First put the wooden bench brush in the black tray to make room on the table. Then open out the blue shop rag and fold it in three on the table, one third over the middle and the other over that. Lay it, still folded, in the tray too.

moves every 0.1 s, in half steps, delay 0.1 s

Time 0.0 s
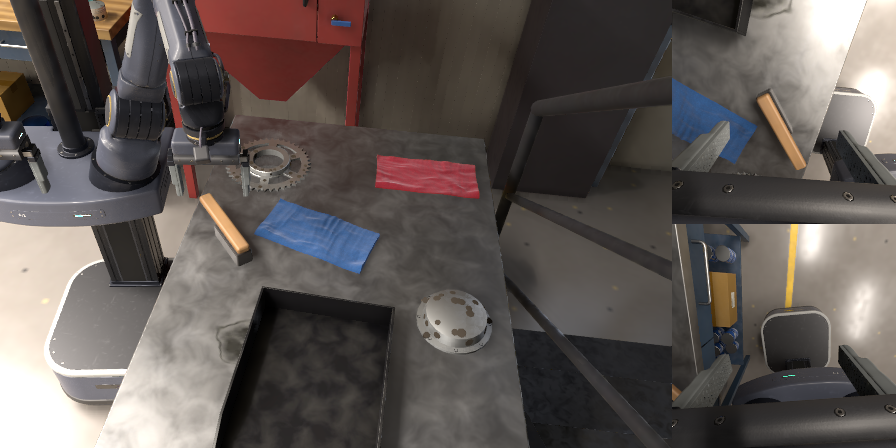C544 R364666437500600500400500495110e299599480 L452672445500600500400500495110e426598517

R498498502 L498498502
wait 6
L491512519492492497470e480494525
L485528539484484495500e457488547
L480544559477476490500
L475548564475474490500
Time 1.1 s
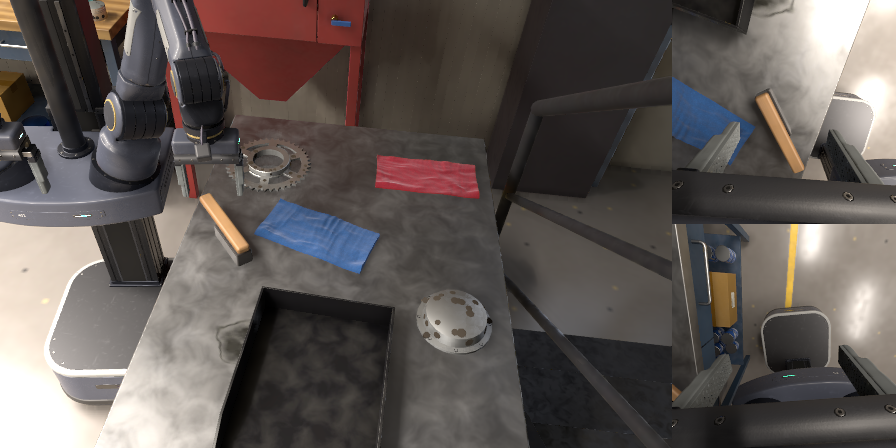C544 R364666437500600500400500495110e299599480 L450676450502600493401502488080e417596526

L476548562474476492500
L480548563474474492500
L479546565476474492500
L479548565476474492500
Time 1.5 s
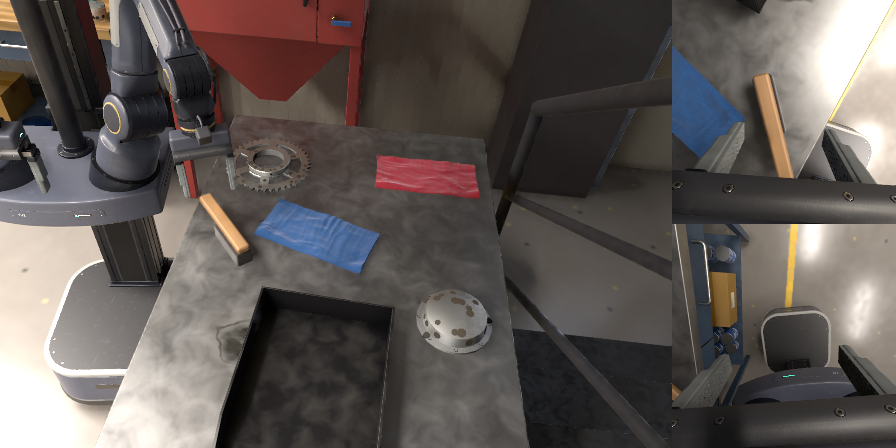C544 R364666437500600500400500495110e300599480 L446687464512596475405504468080e401596540

L477548565474474492500
L480544563476476492500
L484536553480480495500
L487528539484484495500
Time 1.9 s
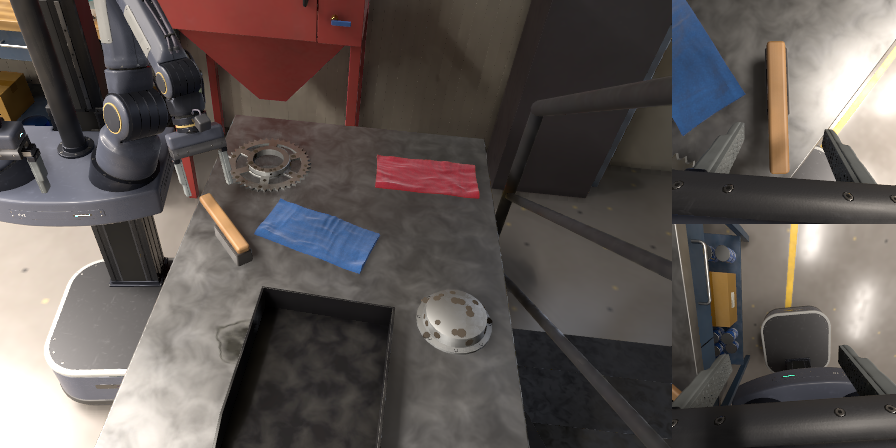C544 R364666437500600500400500495110e300599480 L442696476522590463412502452080e389599549

L492514522
hold
hold
L500500500
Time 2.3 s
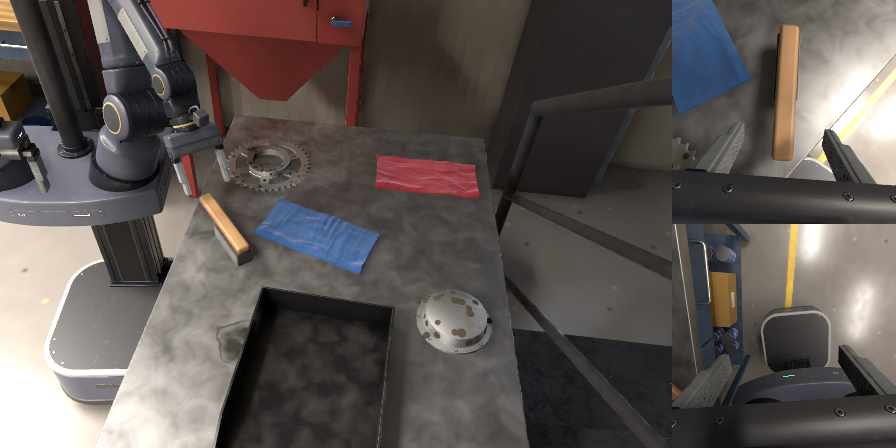C544 R364666437500600500400500495110e300599480 L440700481527587458416500446080e384602553

hold
L500502498500500500492
L509512485500498500500
L518528467
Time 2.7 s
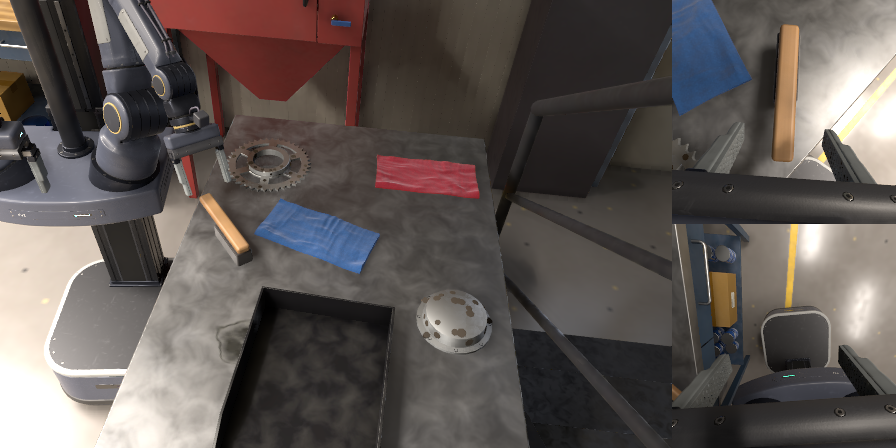C544 R364666437500600500400500495110e300599480 L441700481527587458416500446080e385601552

L525548454500498500500
L529560452
L523558461
L516548473
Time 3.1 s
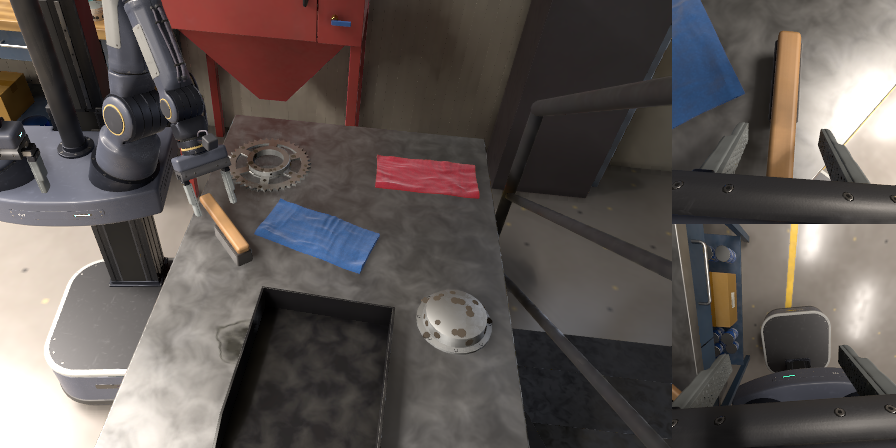C544 R364666437500600500400500495110e299599480 L446710472527587459417500445072e405594532

L511536483
L507528488
L502514494
hold
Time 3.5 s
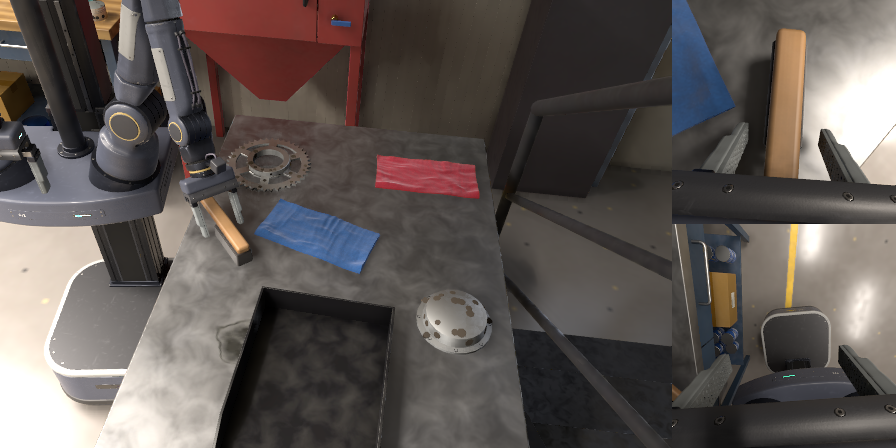C544 R364666437500600500400500495110e299599480 L449720467527587459417500445072e422596518

hold
hold
hold
hold
L496498504
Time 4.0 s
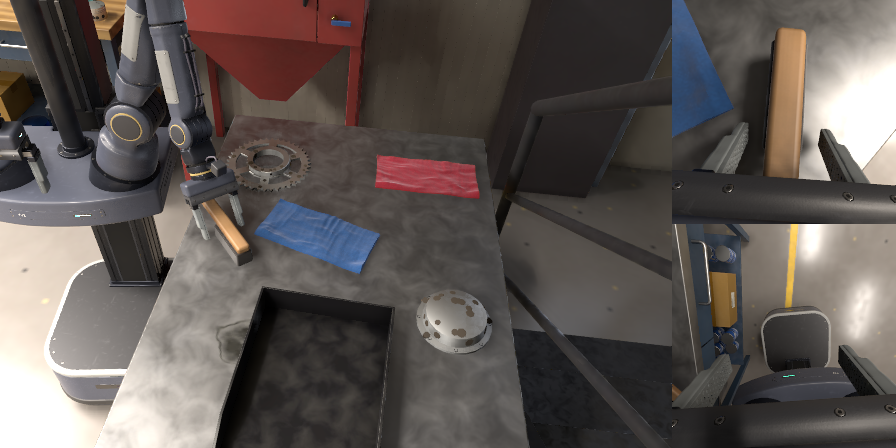C544 R364666437500600500400500495110e300599480 L449720467527587459417500445072e422596518

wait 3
L498498502500500500460
L498498502500500500460
L498498502500500500460
hold
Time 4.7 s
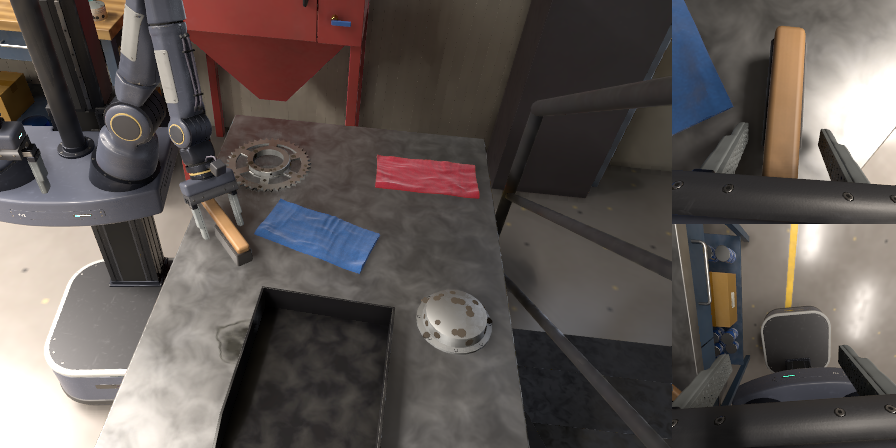C544 R364666437500600500400500495110e300599480 L449720467527587459417500445072e421596518

L500498502500500500460
L500498502500500500460
L498498502498500500490
L498498502498500498490
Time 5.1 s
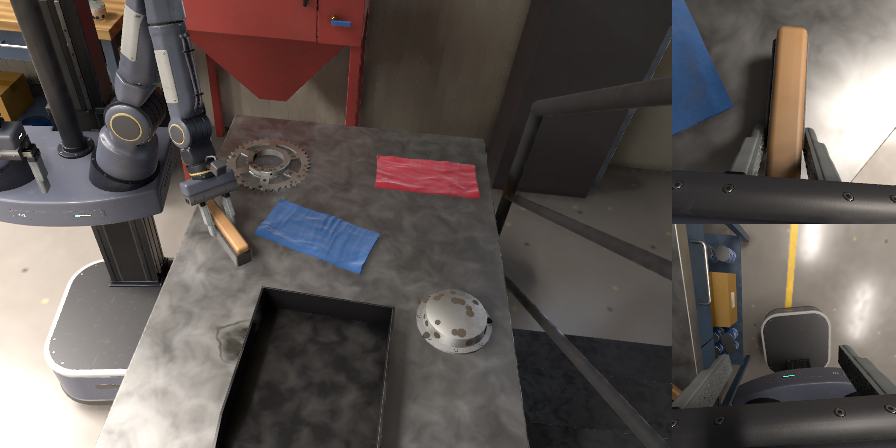C544 R364666437500600500400500495110e300599480 L449720467527587459417500445037e421596518

L498498502500500498490
hold
hold
hold
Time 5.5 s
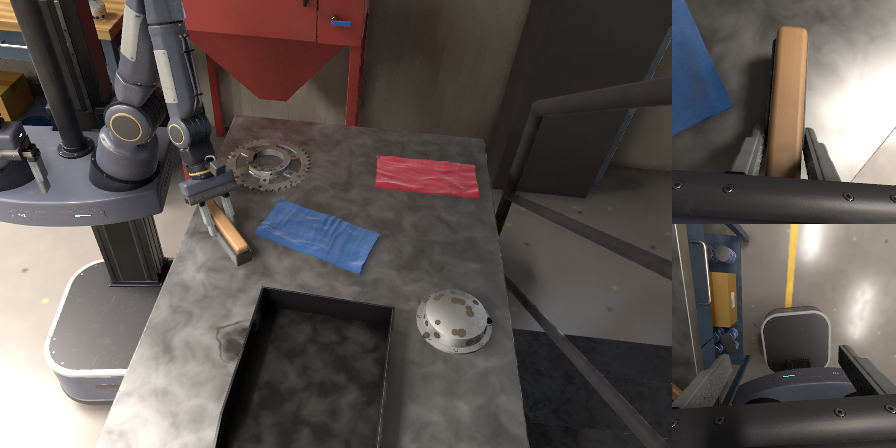C544 R364666437500600500400500495110e300599480 L449720467528587459417500445037e421596518

hold
L500470498
L502440496500502500500
L511420483500506500500
L524412466498512500500
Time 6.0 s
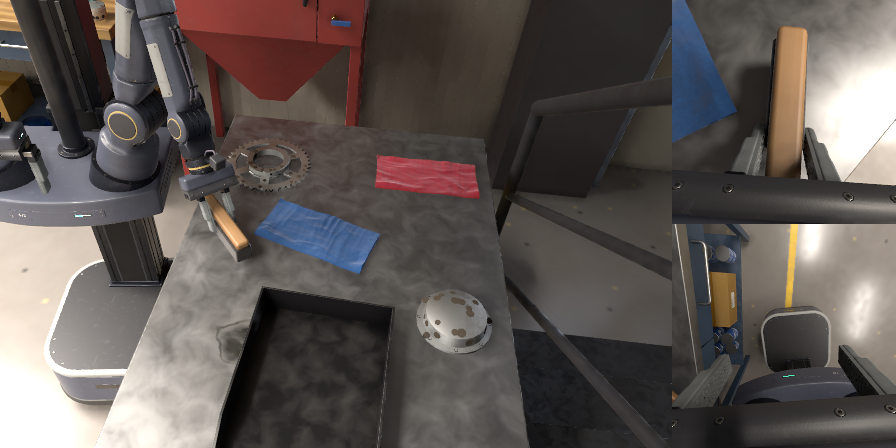C544 R364666437500600500400500495110e300599480 L449714466527587459416500445037e412594523

L536422448498516500500
L545442435500520500500
L551464423500522500500
L556482418498520500500
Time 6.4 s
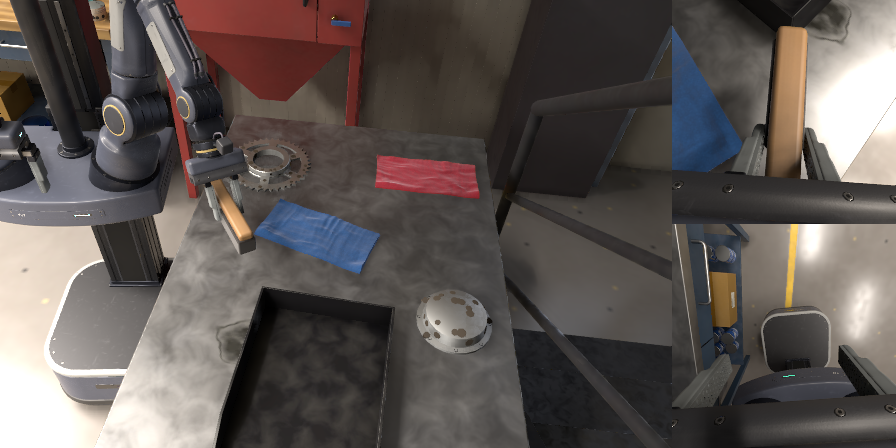C544 R364666437500600500400500495110e300599480 L457698456522587456410500456037e410595529

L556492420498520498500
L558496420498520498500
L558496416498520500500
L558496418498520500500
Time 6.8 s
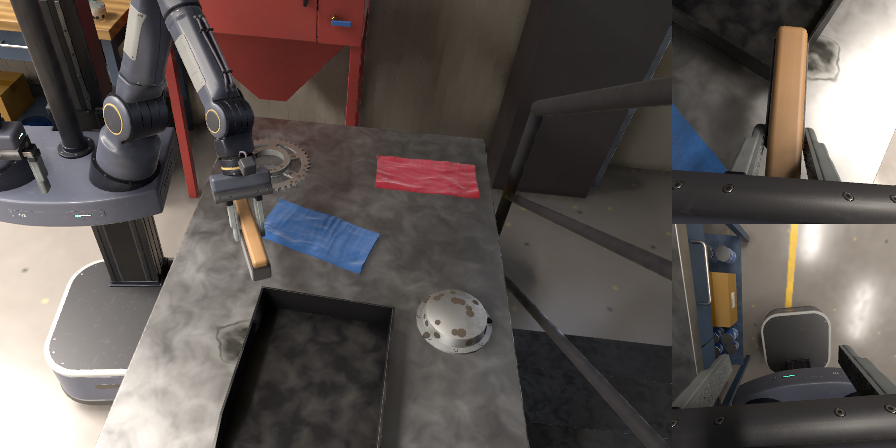C544 R364666437500600500400500495110e299599480 L470695437514587453404500470037e426598517

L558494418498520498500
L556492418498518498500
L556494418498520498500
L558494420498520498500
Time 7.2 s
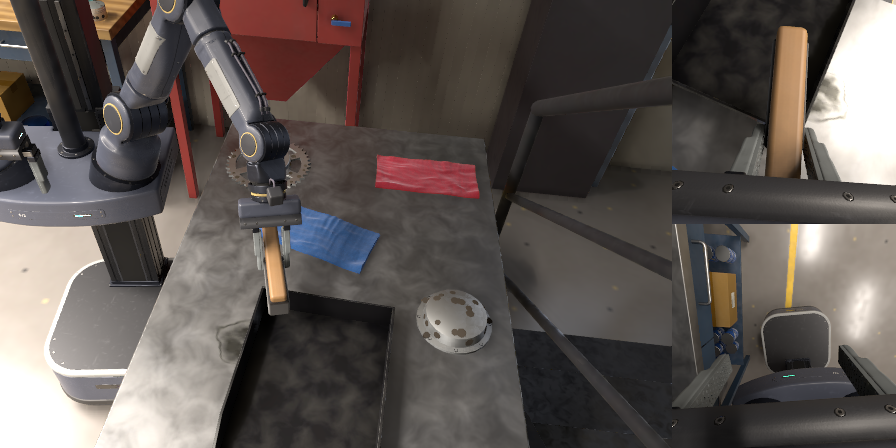C544 R364666437500600500400500495110e299599480 L483695418507587451401500485037e440606503

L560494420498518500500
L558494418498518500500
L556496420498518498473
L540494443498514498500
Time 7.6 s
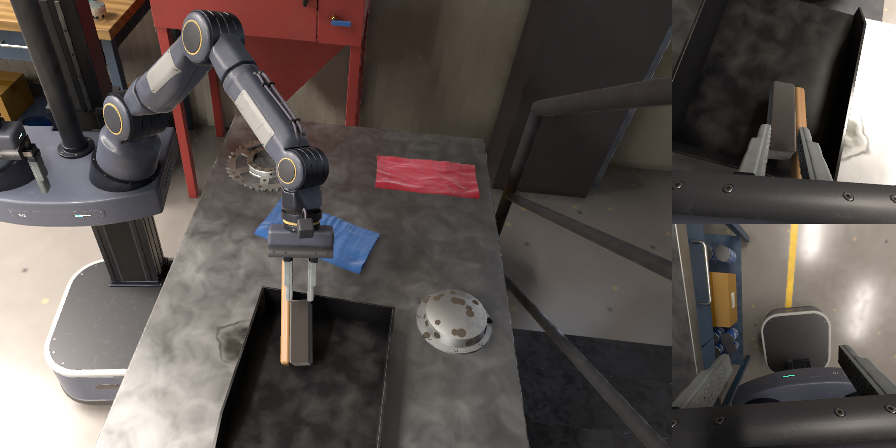C544 R364666437500600500400500495110e299599480 L496695400499587451400499501027e452619489

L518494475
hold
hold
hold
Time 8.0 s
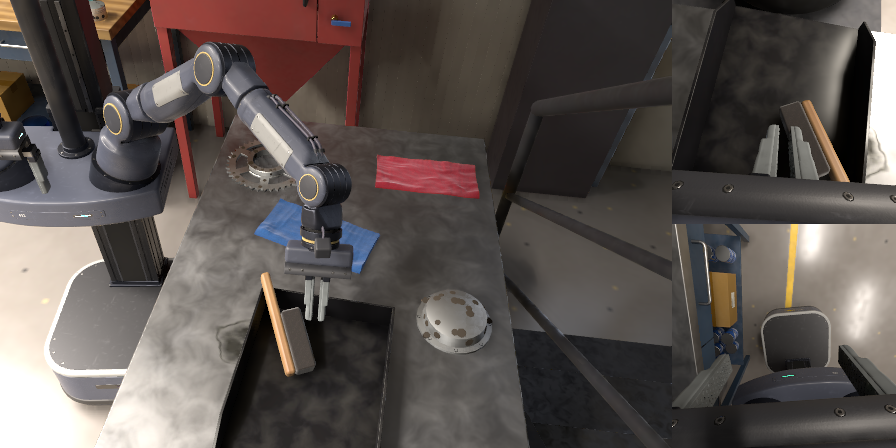C544 R364666437500600500400500495110e299599480 L501695392496587450400500507003e455627482

L492500505506494500540
L483502511512486501540
L475502514516480501540
L471504518518476503540
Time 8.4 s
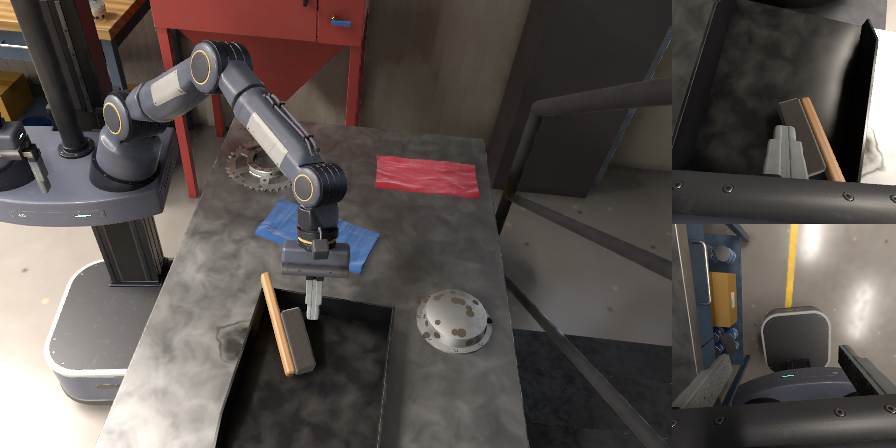C544 R364666437500600500400500495110e299599480 L499695393498589454400499502000e454626481

L469506520520474503540
L473504520520474501540
L471504518520476501540
L471504518518478503529
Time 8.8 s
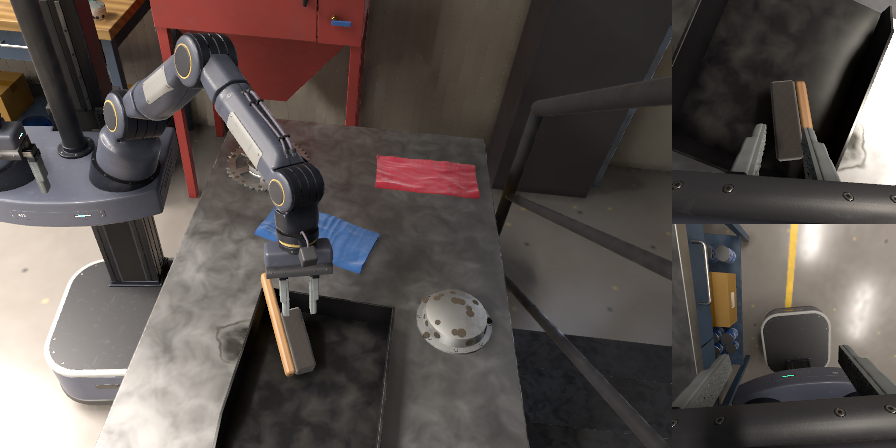C544 R364666437500600500400500495110e299599480 L494697397504594468402499483043e448621478

L477504516516480501500
L483500513512486501500
L487500507506492500500
L496498504
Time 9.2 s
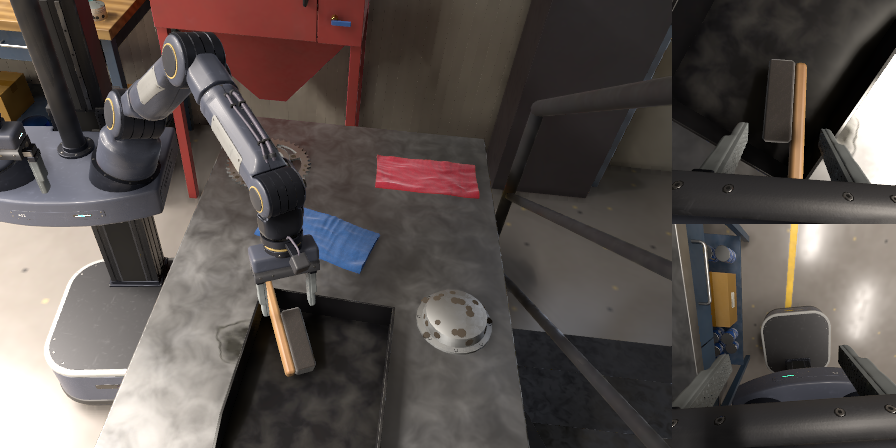C544 R364666437500600500400500495110e299599480 L489698400507598480405500468072e444620476

hold
hold
L500528494
L503556488
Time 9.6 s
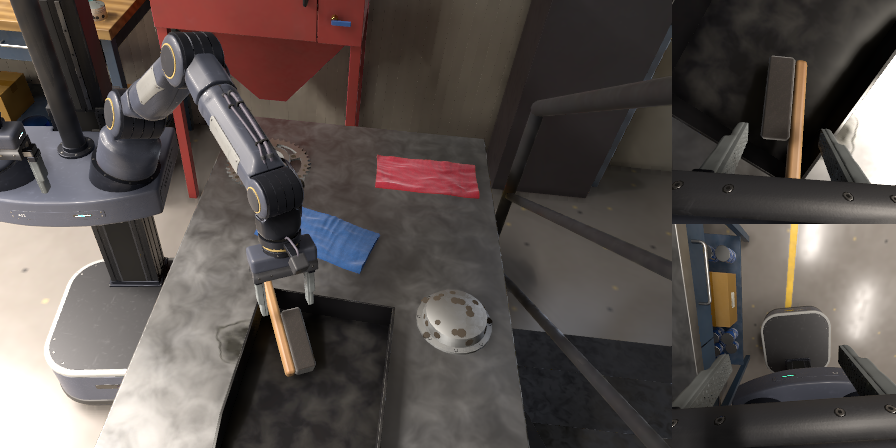C544 R364666437500600500400500495110e299599480 L489698400507598480406500467072e444621475

L505566488
L505558490500500500500
L503544492
L500530494
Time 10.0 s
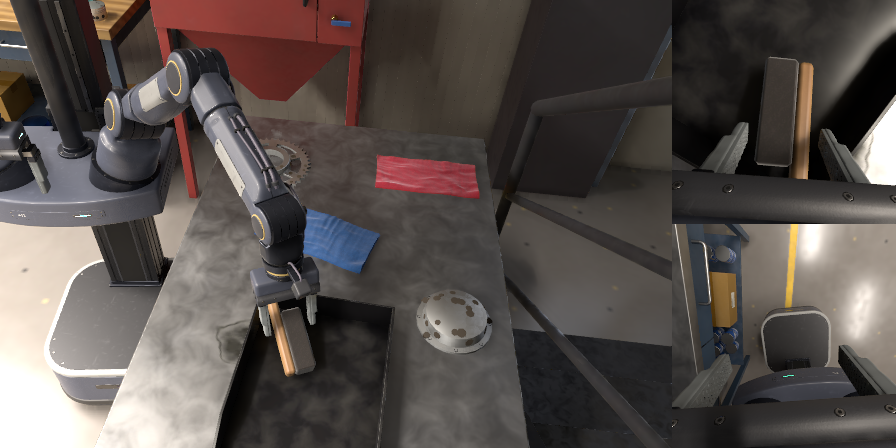C544 R364666437500600500400500495110e299599480 L490711397507598481406500467072e446626471

L500516498
hold
hold
hold
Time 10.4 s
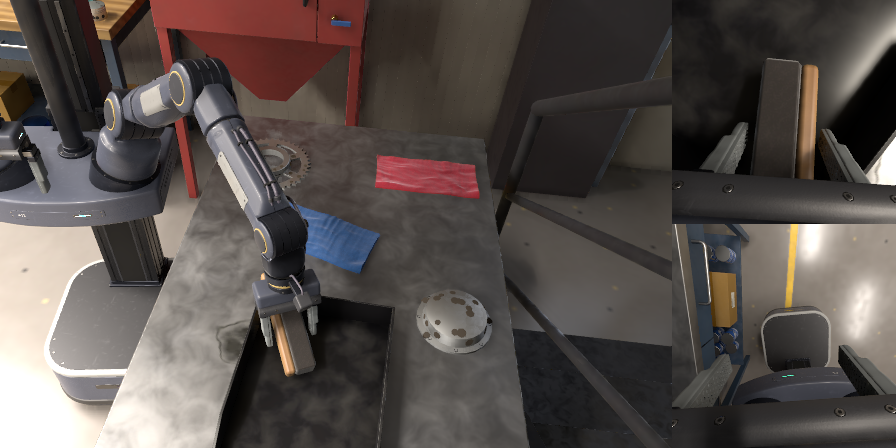C544 R364666437500600500400500495110e299599480 L490716396507598481406500467072e447629469

hold
L498496502500500500460
L498496502500500500460
L498498502500500500460
hold
L498498502500500500460
L498498502500500500460
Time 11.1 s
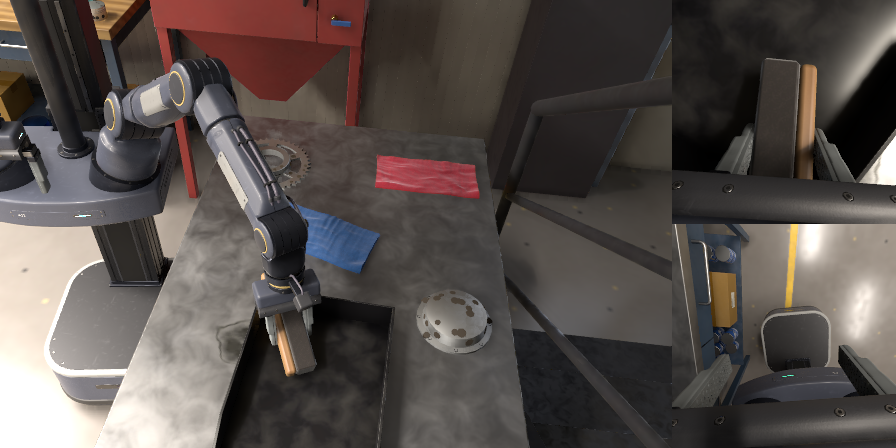C544 R364666437500600500400500495110e299599480 L490716396507598481405500467054e447629469

L498498502500500500490
L498498502500500500490
L498498502500500500490
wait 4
L500470498498502500500
L507446492496506500500
L522450475488516497500
L537466456482524497500
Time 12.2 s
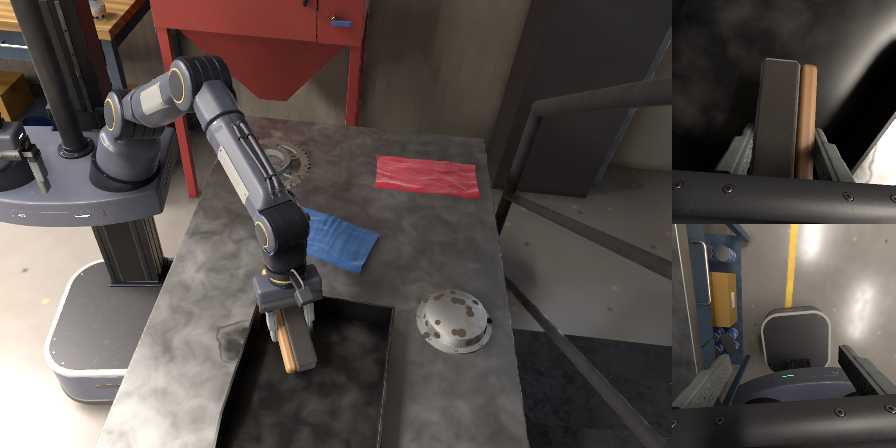C544 R364666437500600500400500495110e299599480 L491710395506598479405500469054e447628470

L544480447478528496500
L544486445478530496500
L546488445476530496500
L544494449478528496500
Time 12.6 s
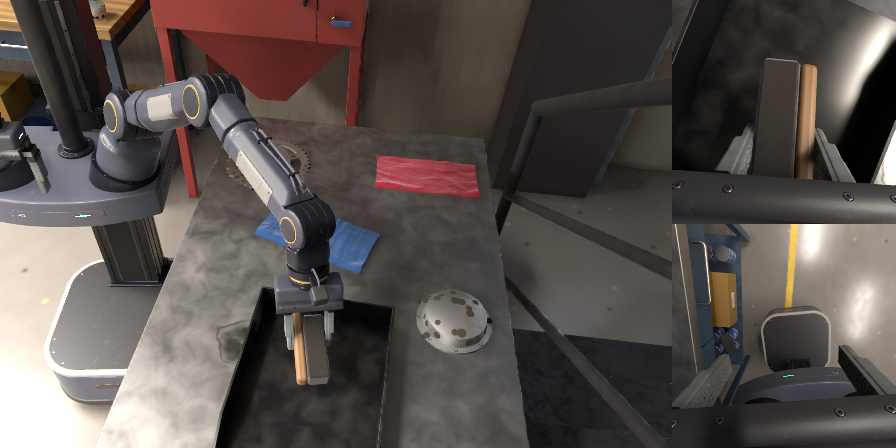C544 R364666437500600500400500495110e299599480 L500705384502594465401499490054e453638467

L533518462482520497500
L520542475488514497500
L509546489
L500540498498502500500
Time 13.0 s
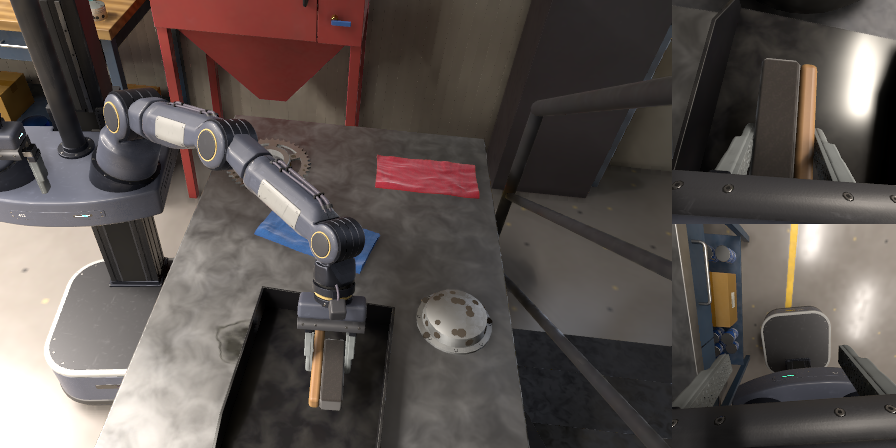C544 R364666437500600500400500495110e299599480 L508710375497588453400500507054e457657461

L498530504498500500500
L498522504
L498510504
hold
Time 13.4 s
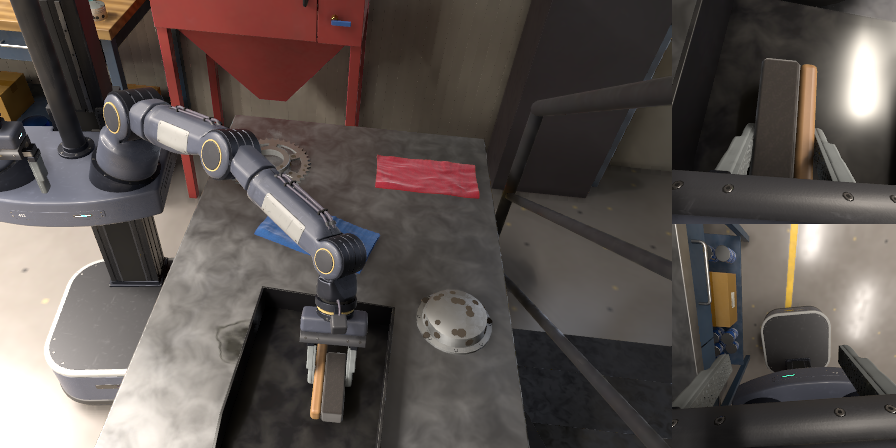C544 R364666437500600500400500495110e299599480 L508718374497588452400500507054e458660461

hold
hold
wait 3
L496494502
hold
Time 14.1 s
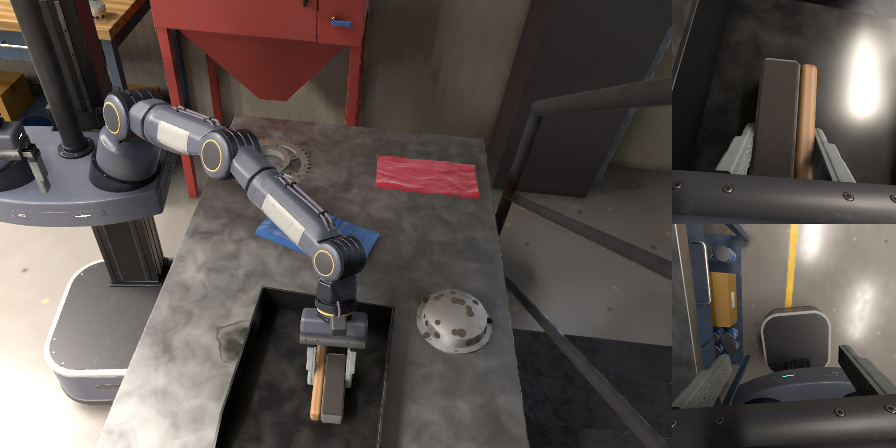C544 R364666437500600500400500495110e299599480 L508719374497588452400500507054e458660461

hold
L498496504
hold
L498498504
L498502502
L498506502
L496506502
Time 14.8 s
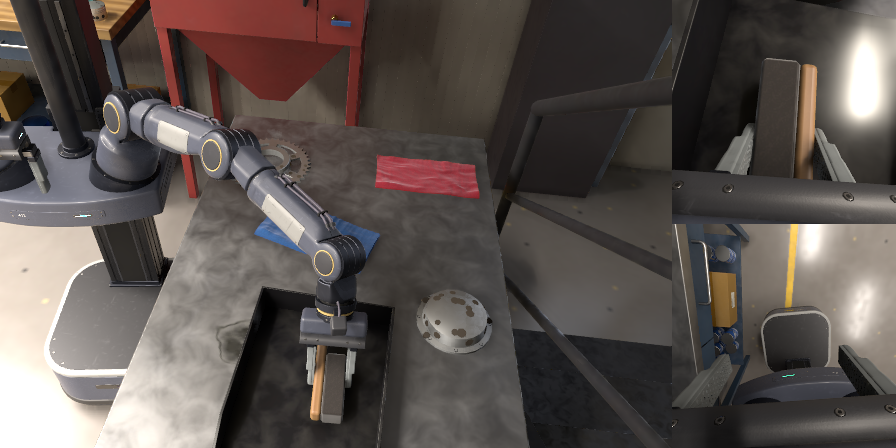C544 R364666437500600500400500495110e299599480 L508719374497588452400500507054e458661461

L496506504
L498504504
L498506504
L498508504
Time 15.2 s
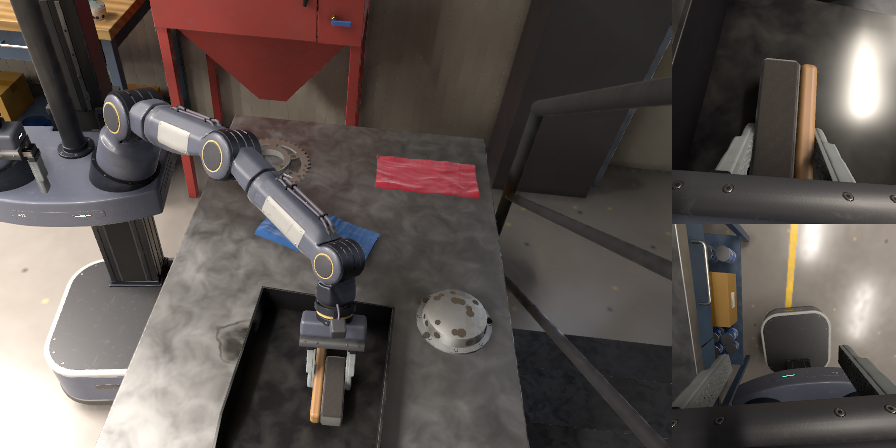C544 R364666437500600500400500495110e299599480 L508721374496588452400500507054e459661462

L496496504
hold
hold
hold
